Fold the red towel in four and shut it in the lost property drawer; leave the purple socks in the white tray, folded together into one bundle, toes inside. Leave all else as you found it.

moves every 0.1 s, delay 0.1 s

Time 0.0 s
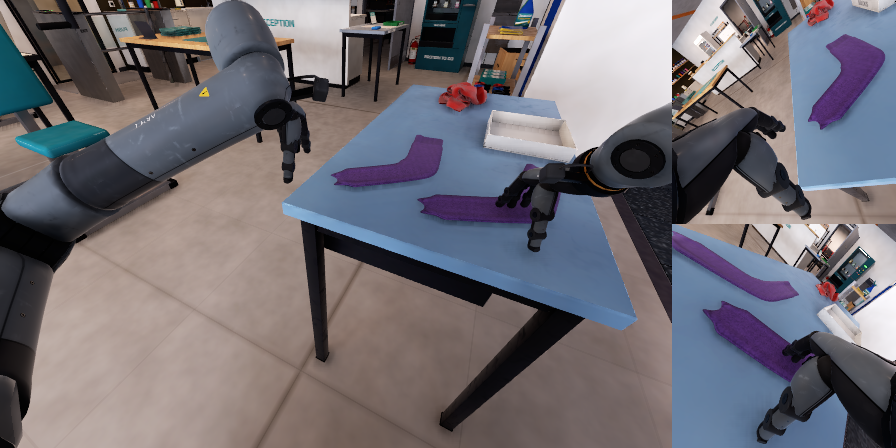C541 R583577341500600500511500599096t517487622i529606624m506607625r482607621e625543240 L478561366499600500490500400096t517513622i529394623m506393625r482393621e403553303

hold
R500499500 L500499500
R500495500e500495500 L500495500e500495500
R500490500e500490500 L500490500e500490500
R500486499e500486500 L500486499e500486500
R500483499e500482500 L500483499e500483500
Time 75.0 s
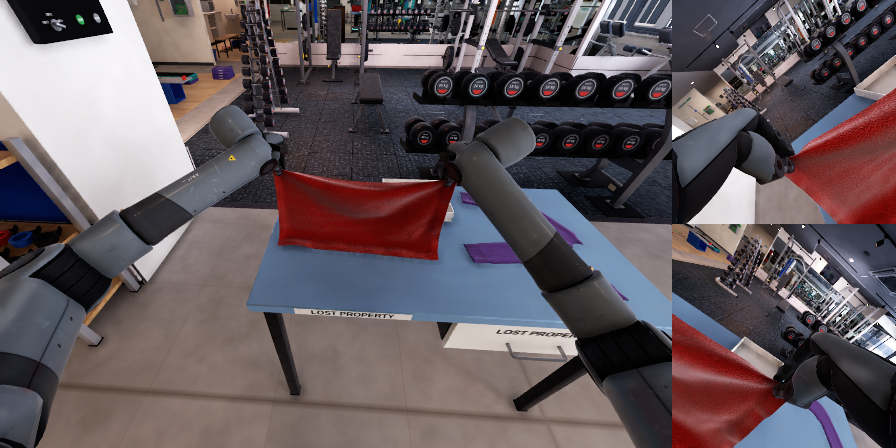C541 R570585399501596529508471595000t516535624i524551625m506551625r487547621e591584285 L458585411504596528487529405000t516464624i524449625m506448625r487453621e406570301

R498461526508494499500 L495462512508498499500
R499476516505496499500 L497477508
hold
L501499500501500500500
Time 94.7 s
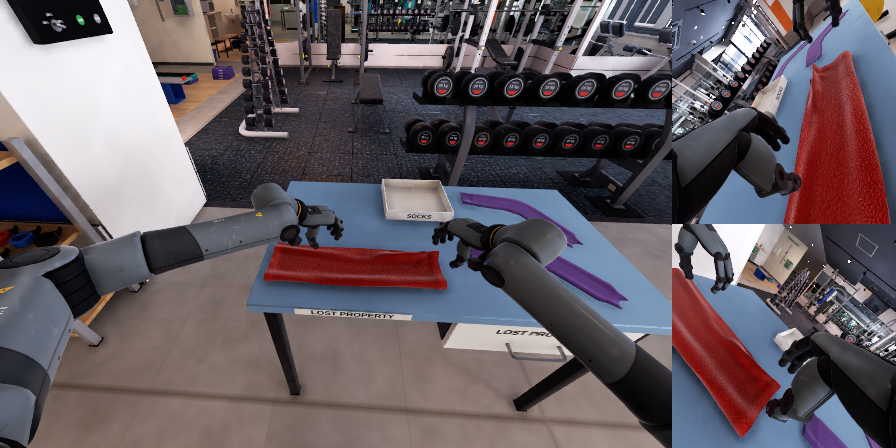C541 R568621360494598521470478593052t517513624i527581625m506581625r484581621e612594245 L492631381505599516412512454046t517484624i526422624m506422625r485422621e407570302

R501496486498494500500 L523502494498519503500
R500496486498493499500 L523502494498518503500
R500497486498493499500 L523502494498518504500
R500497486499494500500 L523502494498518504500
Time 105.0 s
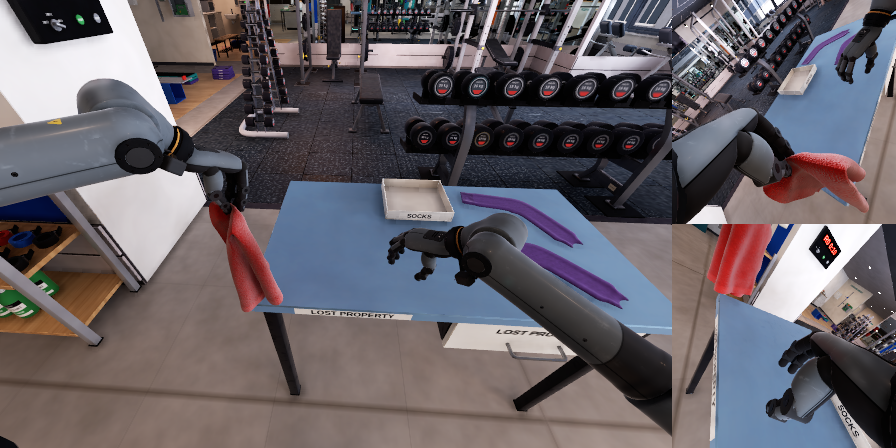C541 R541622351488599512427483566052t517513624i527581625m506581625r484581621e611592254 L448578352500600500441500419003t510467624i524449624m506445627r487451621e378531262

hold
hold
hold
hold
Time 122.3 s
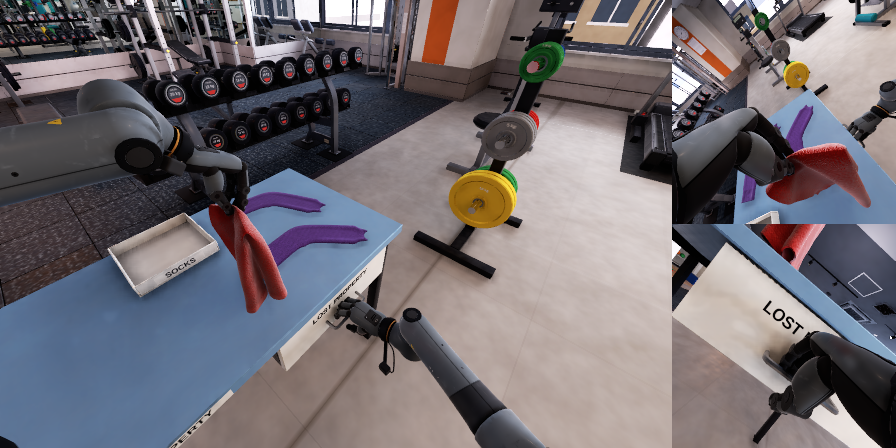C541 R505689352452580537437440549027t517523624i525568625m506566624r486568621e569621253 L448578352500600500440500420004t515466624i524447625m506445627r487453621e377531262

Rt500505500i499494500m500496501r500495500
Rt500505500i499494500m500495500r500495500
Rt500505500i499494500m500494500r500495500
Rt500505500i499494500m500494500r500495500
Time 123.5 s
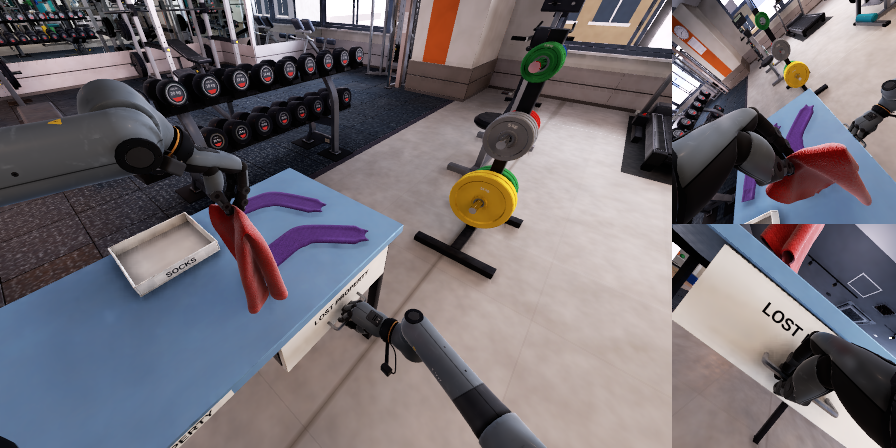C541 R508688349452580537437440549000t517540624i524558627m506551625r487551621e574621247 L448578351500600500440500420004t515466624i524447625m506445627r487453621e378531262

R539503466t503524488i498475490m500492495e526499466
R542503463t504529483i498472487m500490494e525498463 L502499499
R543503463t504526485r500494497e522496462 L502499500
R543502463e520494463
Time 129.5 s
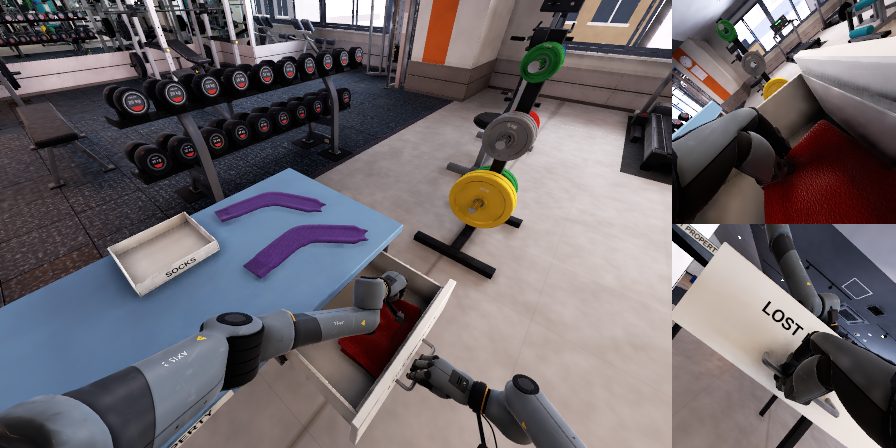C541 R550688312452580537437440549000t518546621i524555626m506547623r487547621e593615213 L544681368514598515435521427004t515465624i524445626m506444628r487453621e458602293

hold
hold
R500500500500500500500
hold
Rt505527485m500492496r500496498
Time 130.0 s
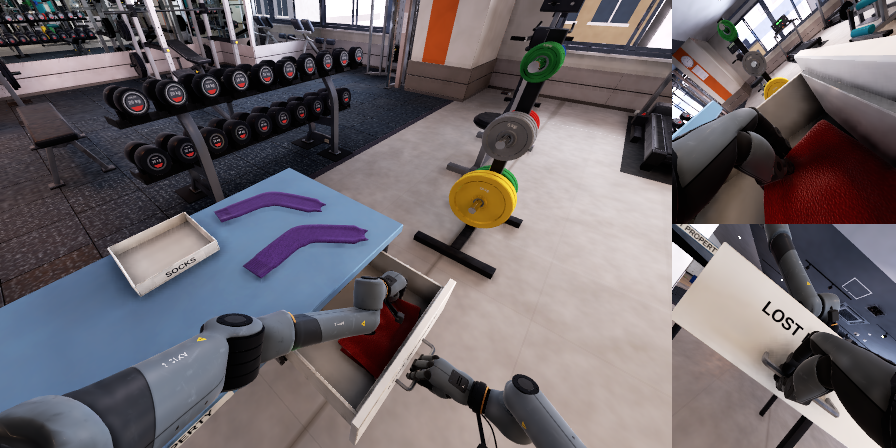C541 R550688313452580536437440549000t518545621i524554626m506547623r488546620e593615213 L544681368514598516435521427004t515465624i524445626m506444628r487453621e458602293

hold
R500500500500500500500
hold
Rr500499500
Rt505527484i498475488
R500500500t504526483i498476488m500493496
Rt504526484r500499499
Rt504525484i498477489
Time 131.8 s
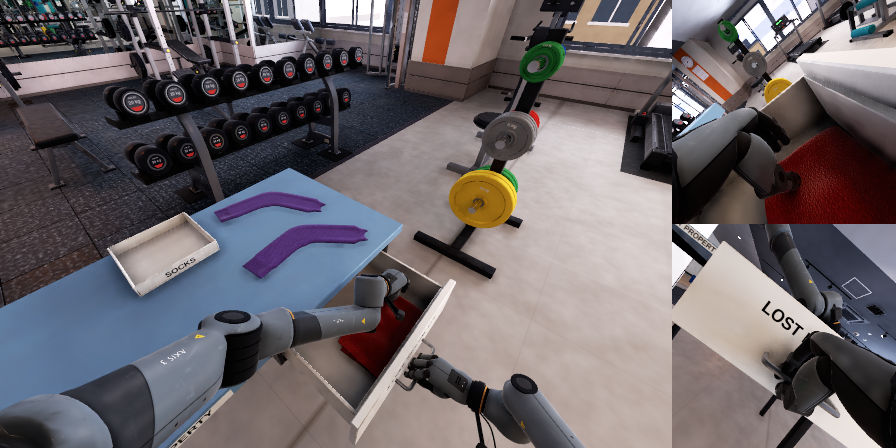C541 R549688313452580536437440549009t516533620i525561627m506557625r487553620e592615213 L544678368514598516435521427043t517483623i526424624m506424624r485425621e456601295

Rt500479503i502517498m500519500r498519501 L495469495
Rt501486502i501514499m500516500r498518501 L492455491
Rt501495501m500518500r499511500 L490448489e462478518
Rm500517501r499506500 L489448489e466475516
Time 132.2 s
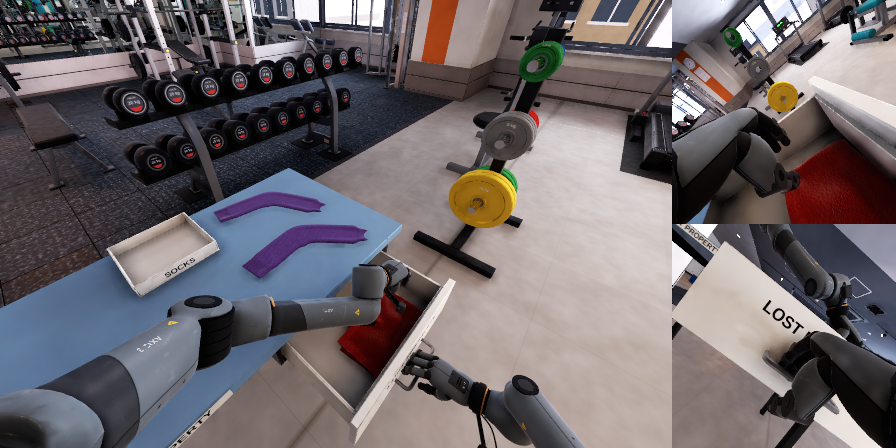C541 R550689312452580536437440550042t516514623i526577625m506568623r485573621e592615213 L541661365514598516435521427040t517482623i526425625m506425624r485425621e441595301

Rt500502500m500517501r500505500 L485450487e467476512
Rm500517501 L479453485499499501500
Rm500516501r500501500 L471459482498497502500
Ri500499500m500515502 L465465479497496502500
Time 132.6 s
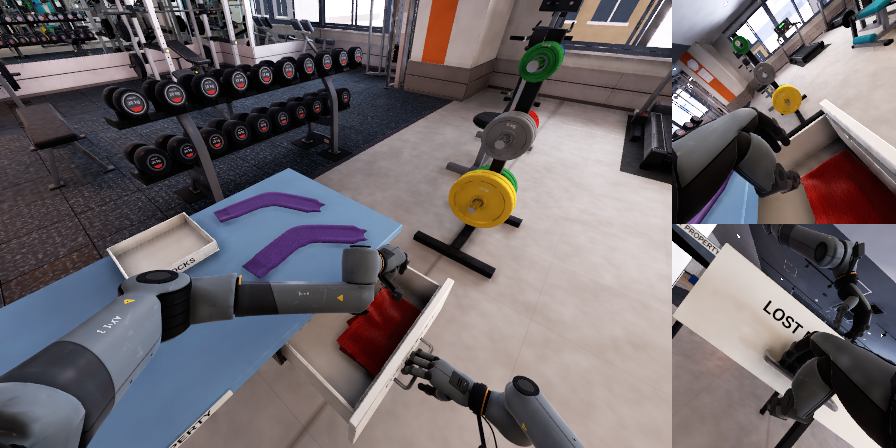C541 R550689312452580536437440550044t516516623i526578625m506575623r485578621e592615213 L532641358512598515437520425040t517482623i526425625m506425624r485425621e426586304

L462469477496495502500
Rm500513502 L461471477496495503500e464478495
L461471477496495503500
L461472477496495503500
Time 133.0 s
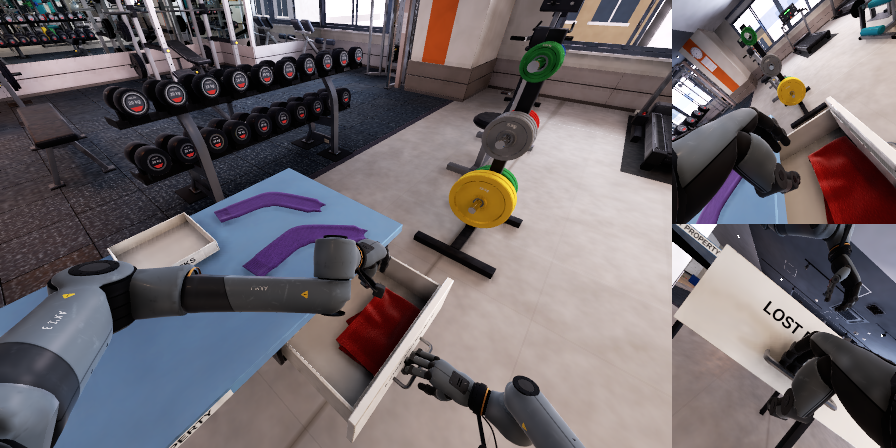C541 R550689312452580536437440550045t516516623i526577625m506578624r485577621e592615213 L516628348508599511442514420040t517482623i526425625m506425624r485425621e410578301

L460472476496494503500
L461473478497495503500
L475482486498497502500
L491494495
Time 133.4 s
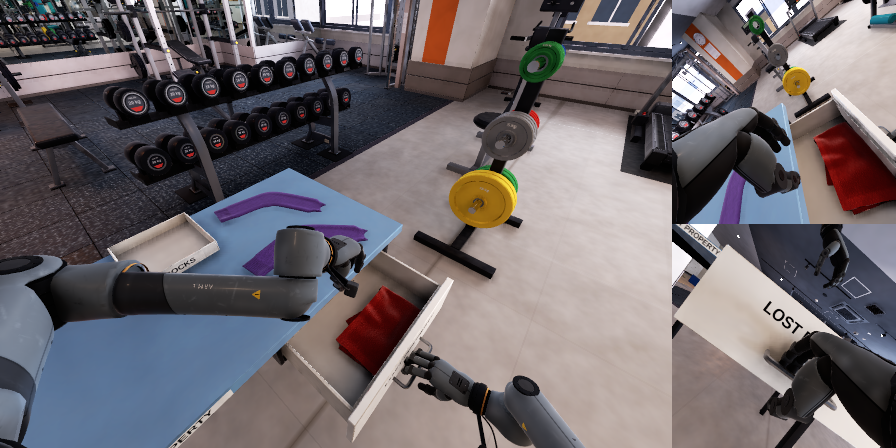C541 R550689312452580537437440550045t516516623i526577625m506578624r485577621e592615213 L502617339505600508447510415040t517482623i526425625m506425624r485425621e398570295

Rm500511502
L499501501
hold
Rm500509501 L499500500
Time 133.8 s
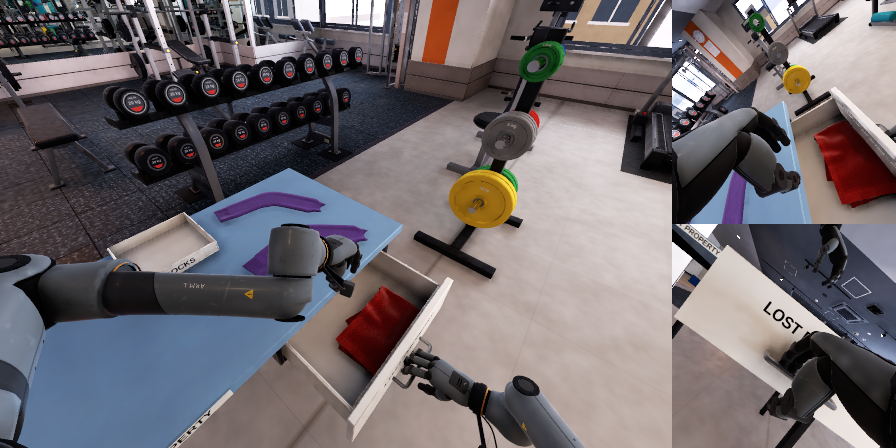C541 R550689312452580537437440550045t516516623i526577625m506579626r485577621e592615213 L501617339504600508448509415040t517482623i526425625m506425624r485425621e397570295

Rm500508501 L508511503499501504500
Rm500508500 L520527508498504510500e531508521
Rm500508500 L529538510498506514500e544511526
Rm500508500 L532541510499506515500e549512524
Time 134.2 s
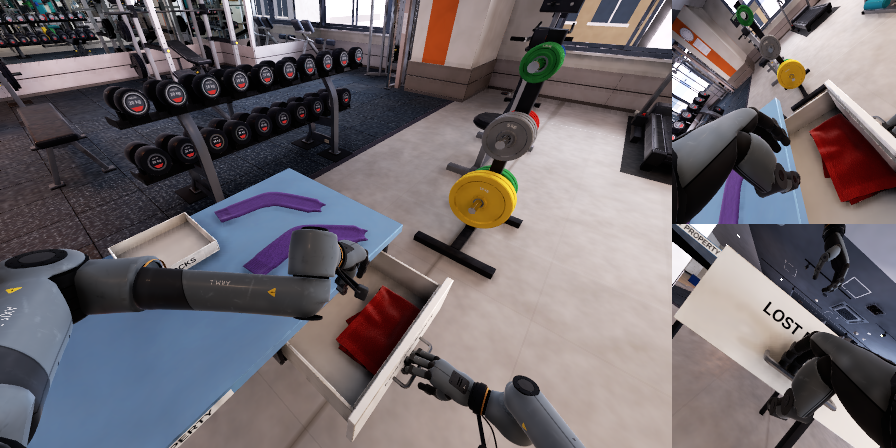C541 R550689312452580537437440550045t516516623i526577625m506578625r485577621e592615213 L508627342492600506443500418040t517482623i526425625m506425624r485425621e409573302

L531542509499505515500
Rm500507501 L528542509498505515500
Rm500507501 L520544509498506514500
Rm500507500 L509546508499506513500
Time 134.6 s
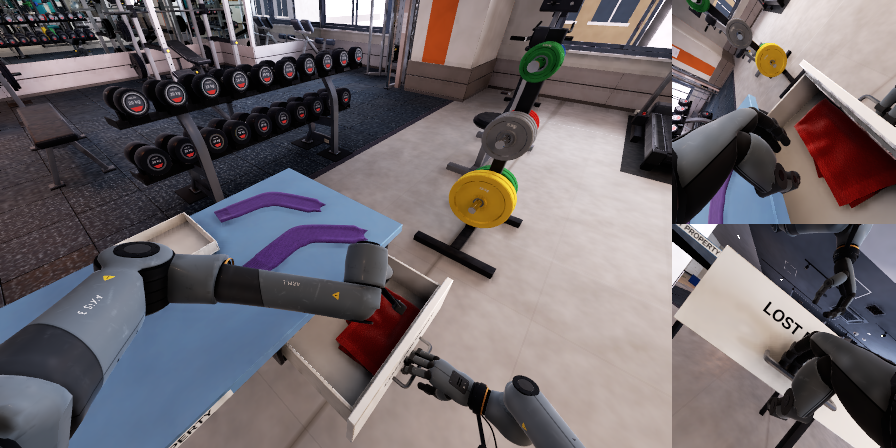C541 R550689312452580537437440550045t516516623i526577625m506578625r485577621e592615213 L519646346470595504438484423040t517482623i526425625m506425624r485425621e431578309

L496547506499505511500e522511499
L484547504499503509500e509511496
L477545504499503508500e503512495
Rm500507501 L475545503499503508500e503513494
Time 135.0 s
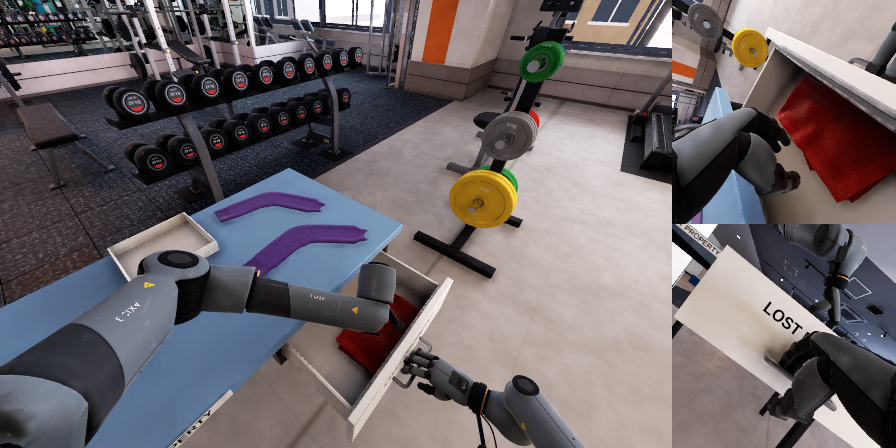C541 R550689312452580537437440550045t516516623i526577625m506577624r485577621e592615213 L515663348457590505437474427040t517482623i526425625m506425624r485425621e437582308

L482532502500503506500
L492515501
hold
Rm500506501
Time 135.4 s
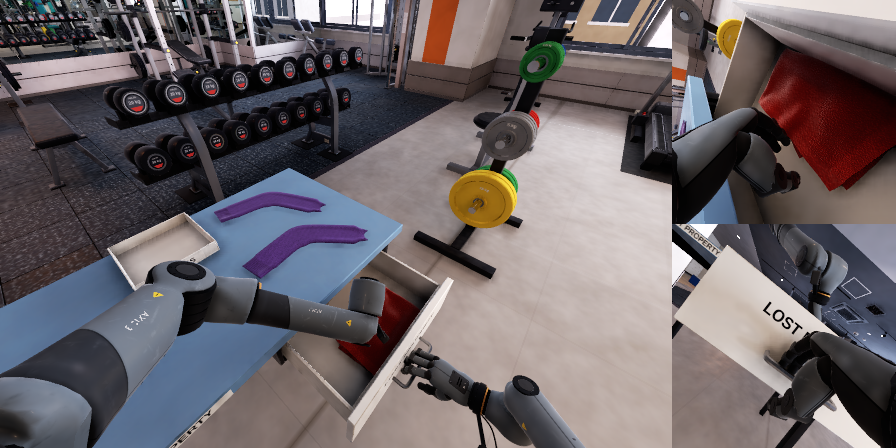C541 R550689312452580537437440550045t516516623i526577625m506577625r485577621e592615213 L509674349451587506437469429040t517482623i526425625m506425624r485425621e438586306

hold
L496502500
L489507501
L485511502
L484512502
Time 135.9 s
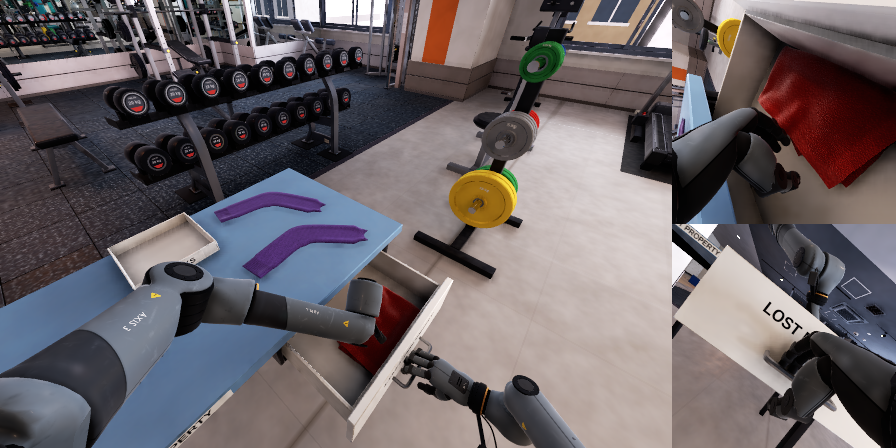C541 R550689312452580537437440550045t516516623i526577625m506577625r485577621e592615213 L506676349451587506437469429040t517482623i526425625m506425624r485425621e435587306

L488511502
L495510500
L499510499
L501511499
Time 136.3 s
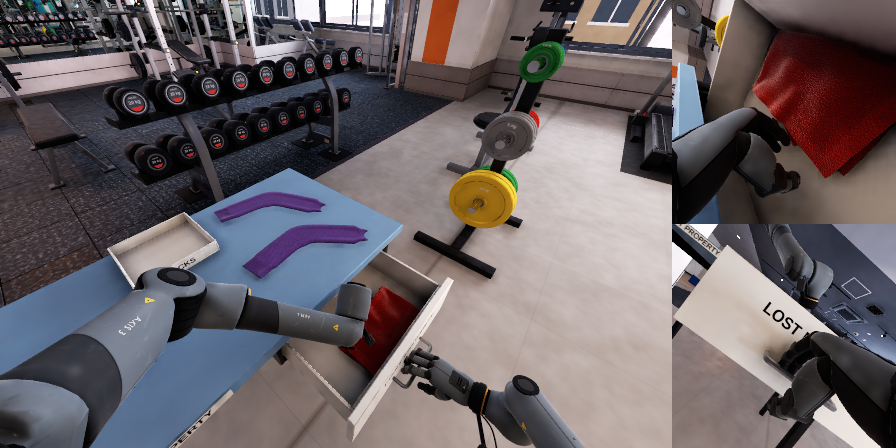C541 R550688312452580537437440550044t516516623i526577625m506577625r485577621e592615213 L502681349451587506437469429040t517482623i526425625m506425624r485425621e434589304

L501508499
hold
hold
L499500500
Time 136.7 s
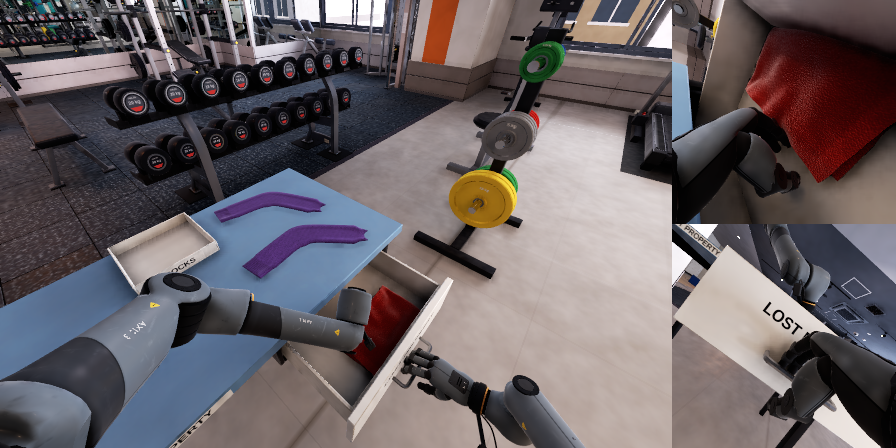C541 R550688312452580537437440550044t516516623i526577625m506577625r485577621e592615213 L502683349451587506437469429040t517482623i526425625m506425624r485425621e435590304

hold
L499501500
L500502500
L500502500
L500502500
hold
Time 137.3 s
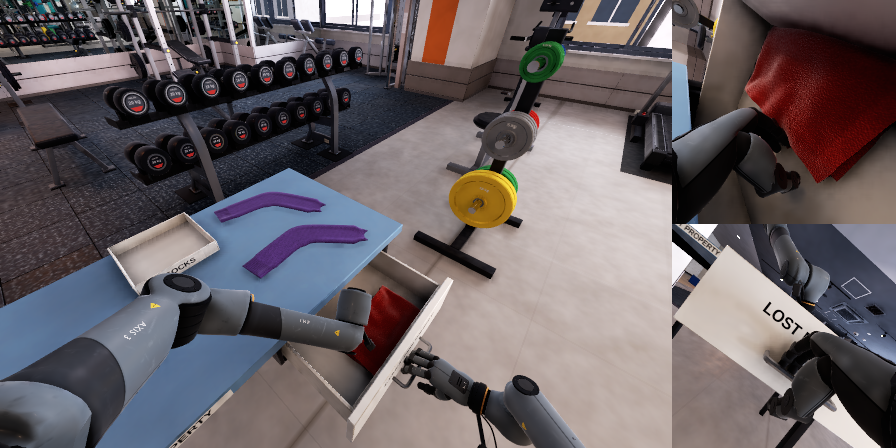C541 R550688312452580537437440550044t516516623i526577625m506577625r485577621e592615213 L502684349451587506437469429040t517482623i526425625m506425624r485425621e435591304

L499501500
Rm500506501 L499501500
hold
Li500499500
Rm500505500
L496501499
L492502496
L489502494
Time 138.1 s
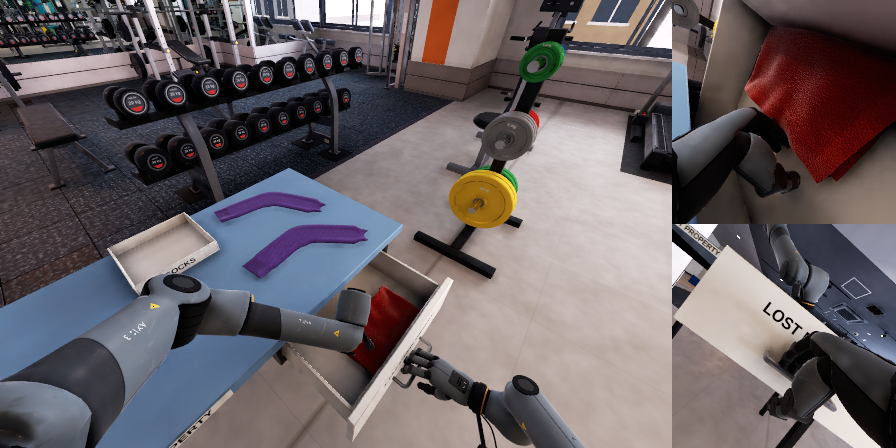C541 R550688312452580537437440550044t516516623i526577625m506577624r485577621e592615213 L501684348451587506436469429040t517482623i526425624m506425624r485425621e434591303

L487502492i500499501
Rm500506501 L486502490
L485502488
L484502487
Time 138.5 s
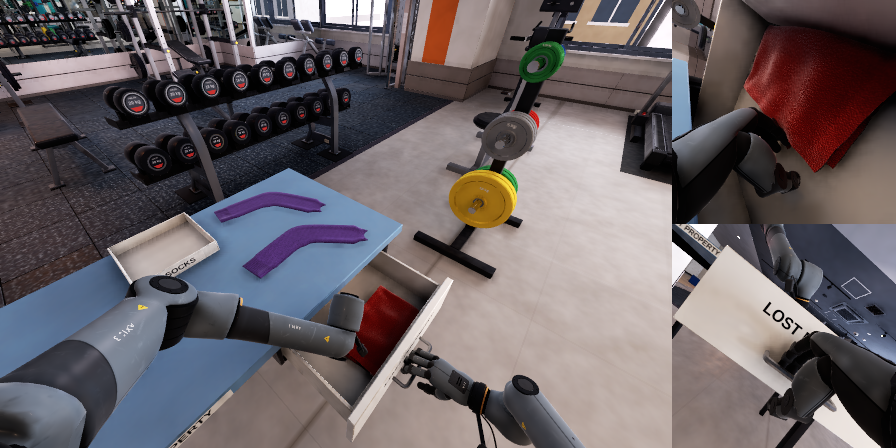C541 R550688312452580537437440550044t516516623i526577625m506577624r485577621e592615213 L497684345451587507436470429041t517482623i526424625m506425624r485425621e430590303

L484503486
L485502486
Rm500506501 L485502486
L488503490
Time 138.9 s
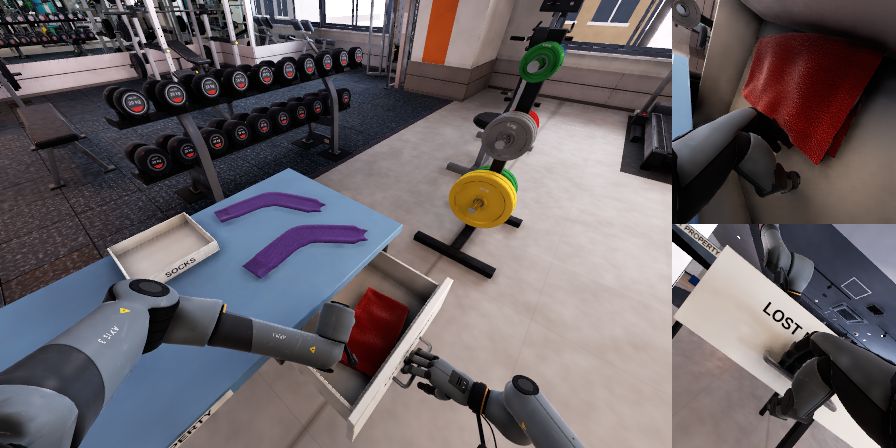C541 R550688312452580537437440550044t516516623i526577625m506577624r485577621e592615213 L491684339451587507436470429041t517482623i526424625m506425624r485425621e421590300

Li500501499
L497502498
hold
hold
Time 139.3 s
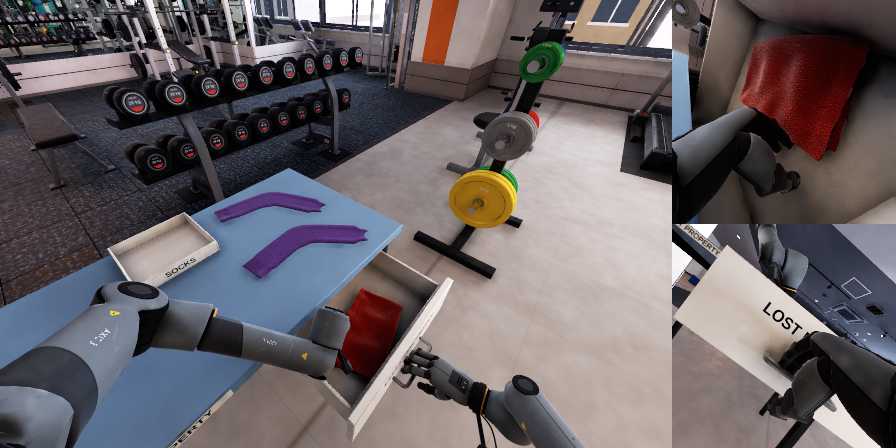C541 R550688312452580537437440550044t516516623i526577625m506577625r485577621e592615213 L489684336451587506436470429040t517482623i526425624m506425624r485425621e420590300

hold
L503490500
L509477499
L517465499
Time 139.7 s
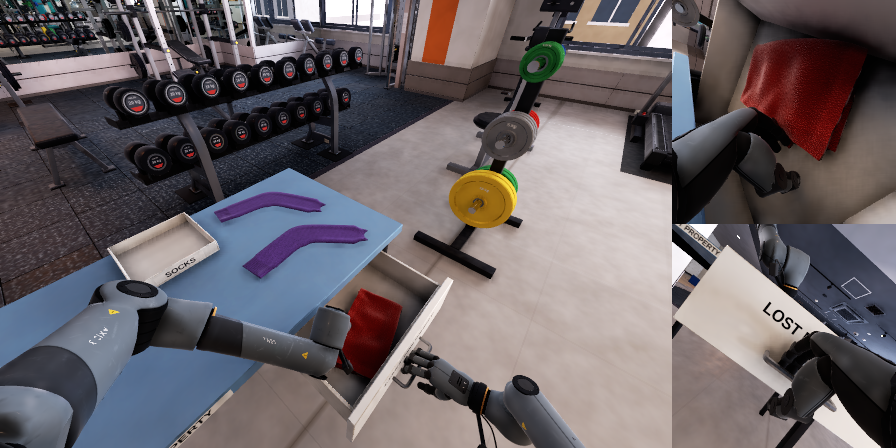C541 R550688312452580537437440550044t516516623i526577625m506577625r485577621e592615213 L491679336451587506436469429040t517482623i526425624m506425624r485425621e420589300

L523460498e509485512
L525456497e512484513
L521456496500499500500e509485511
L514454496501498495500e496484506
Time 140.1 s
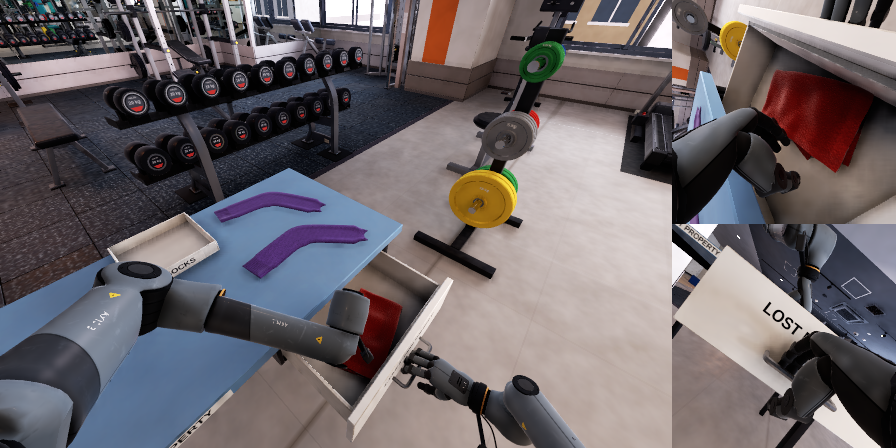C541 R550688312452580537437440550044t516516623i526577625m506577625r485577621e592615213 L501661335451587506437470429040t517482623i526425624m506425624r485425621e423582305

L506452497501497490500
L498450497502496488500
L495450496502496487500
L494450496502495486500e471482492
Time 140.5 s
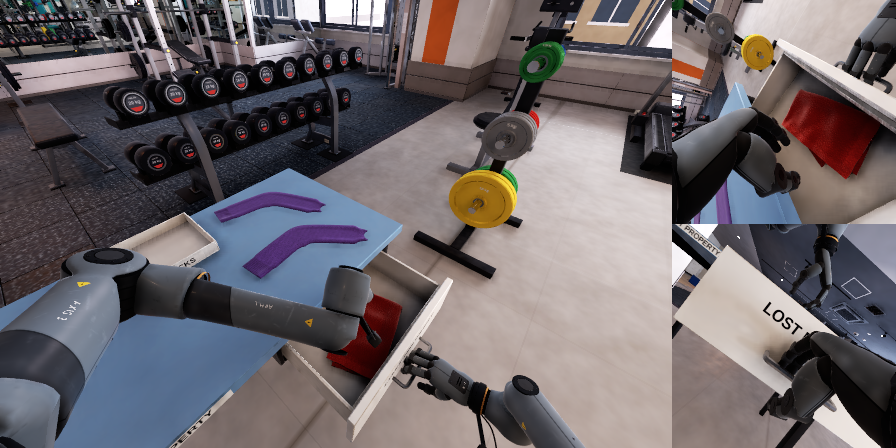C541 R550689312452580537437440550044t516516623i526577625m506577625r485577621e592615213 L502640333467594506437483425040t517482623i526425624m506425624r485425621e414576304

L493451496502495486500e472481491
L493451496502495487500e475482490
L494455495502496488500e477485489
L496472497501498492500
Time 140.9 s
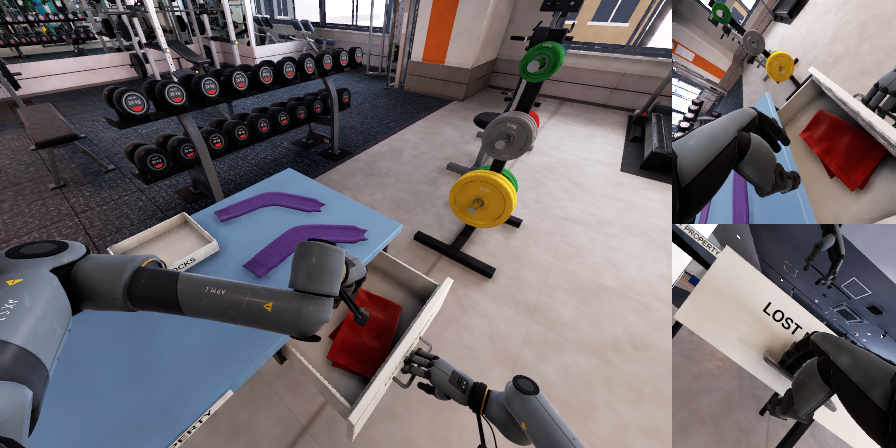C541 R550688312452580537437440550044t516516623i526577625m506577625r485577621e592615213 L501619331486599508440498420040t517482623i526425624m506425624r485425621e402568300

hold
L500500501
Rm500507500
R499498501 L500502501t500498500i500502500m500502500r500503500
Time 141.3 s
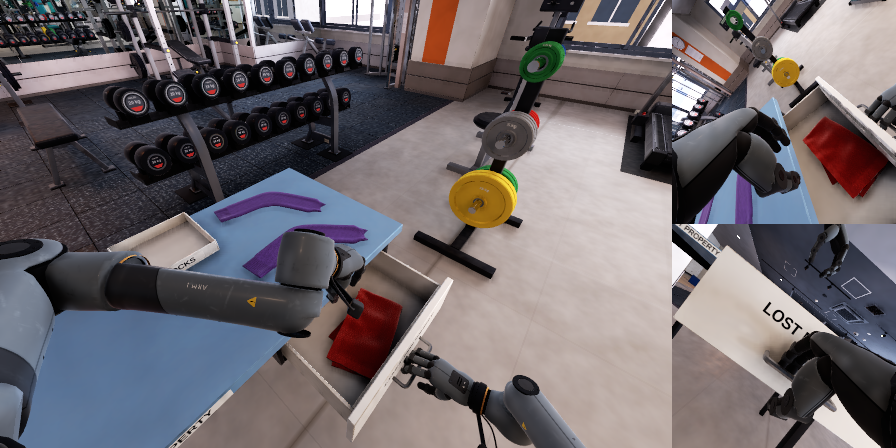C541 R550688312452580537437440550044t516516623i526577625m506577625r485577621e592615213 L501616331488599508441499420040t517482623i526425624m506425624r485425621e401567299

R508491494501499499500 L504510502500500503500t500492500i499507500m500508500r501509500
R518483486 L508518504499501505500t500488500i499511500m500512500r501512500
R521476485m500499500 L511521505499502506500t500489500i499510500m500510500r501506500
R519469489499500499500m500495500 L512522504499502507500t500493498i500503499m500502499r500504500
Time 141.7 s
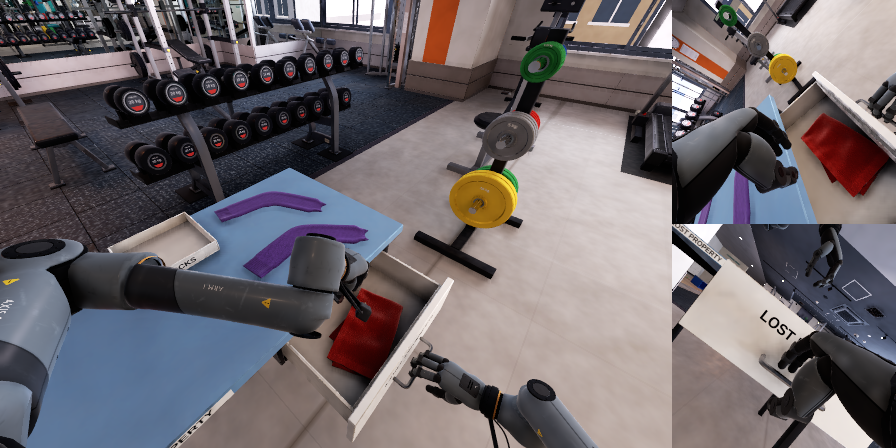C541 R556682308453580537436440549047t516516623i526577625m506583625r485577621e596611207 L503623332482598507440495421019t517471623i525435624m506436624r486435621e406570302

R512468497496499495500m500494500e527473492 L511522504499502507500t500501500i500500501m500501500r500502500
R506470503492498490500 L510522505499502506500t500501500i500499500
R502471509490497487500 L510522505499502506500t501488497i499508498m500505499
R500470512490497486500 L510522505499502506500t500500501i500502500m500501500
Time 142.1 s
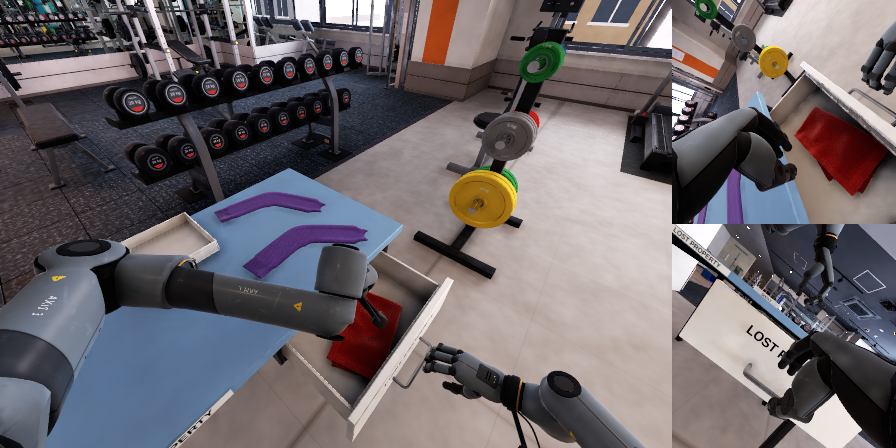C541 R560669308463589527428454552044t516516623i526577625m506577625r485577621e610597208 L508633334473596506438487422014t517468622i525437624m506437624r486437621e416574305

R499470514490497485500 L510522505499502506500t500498500i500501500m500501500
R498470513490497486500 L509521504499502506500t501489496i500506498m500504499
R498470514490497486500 L509521504498502506500t500498500i500501500m500501500e521503506
R498472515489497485500 L509522504499502506500t500493498i500504499m500502499
